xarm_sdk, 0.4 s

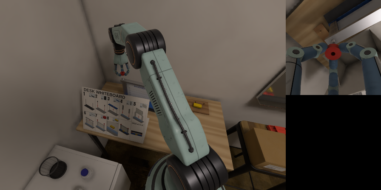R 618 -181 270, 0 1 -100, -85 52 0, 26, tips 0 -21 146, 17 10 146, -18 11 146. Base. Camera 28 158 805, 50 -44 -75, -66 -75 0
arm.set_servo_cartesian([618.3, -181.1, 270.2, 179.8, 0.3, -121.5])
arm.set_gripper_position(154)
arm.move_thumb(0.0, -21.5, 146.0)
arm.move_index(17.1, 10.1, 146.3)
arm.move_middle(-18.5, 10.6, 146.3)
base.move(0.0, 0.0, 0.0)

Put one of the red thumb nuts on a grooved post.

arm.set_servo_cartesian([618.3, -181.2, 261.9, 179.9, 0.3, -121.6])
arm.set_gripper_position(67)
arm.move_thumb(0.0, -13.7, 142.8)
arm.move_index(6.2, 3.2, 141.2)
arm.move_middle(-8.1, 5.5, 142.0)
